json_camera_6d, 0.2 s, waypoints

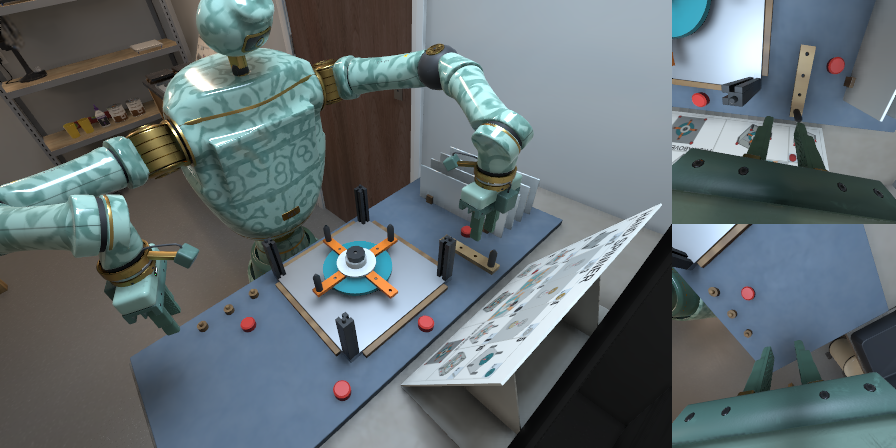R -276 157 574, 14 75 65, 31 59 -75, 30. L 302 12 703, 13 75 65, 84 -43 33, 30. Base. Camera 1452, -13 -75 -65
{"right": {"position": [-0.276, 0.157, 0.574], "rotation": [0.942, -0.302, 0.149, 0.308, 0.590, -0.746], "gripper": 0.030}, "left": {"position": [0.302, 0.012, 0.703], "rotation": [-0.527, -0.502, 0.686, 0.840, -0.430, 0.331], "gripper": 0.030}, "base": [0.000, 0.000, 0.000]}

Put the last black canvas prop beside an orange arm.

{"right": {"position": [-0.276, 0.157, 0.574], "rotation": [0.940, -0.304, 0.153, 0.312, 0.590, -0.745], "gripper": 0.030}, "left": {"position": [0.338, 0.031, 0.725], "rotation": [-0.599, -0.456, 0.658, 0.789, -0.475, 0.389], "gripper": 0.030}, "base": [0.000, 0.000, 0.000]}
